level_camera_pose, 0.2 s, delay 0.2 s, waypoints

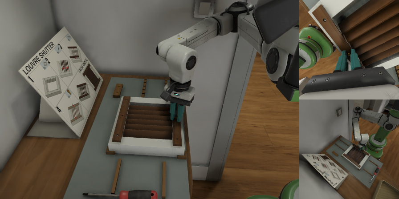R 109 545 707, 0 100 0, -91 0 42, 15. Base. Camera 617, 1 56 83, 100 -2 0
R527636427500600500409500542015 B500500500

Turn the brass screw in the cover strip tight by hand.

R527636427500600500412500453015
